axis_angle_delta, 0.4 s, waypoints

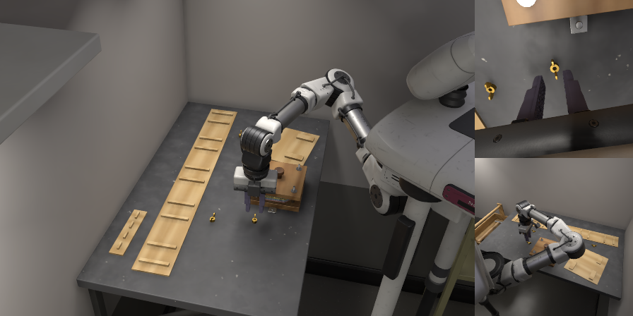R 508 241 56, 0 -1 -100, -76 -65 0, 25. Base. Camera -222 960 987, 60 -53 -60, -66 -75 1

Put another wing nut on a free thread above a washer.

position: 0.1 -0.1 -3.9
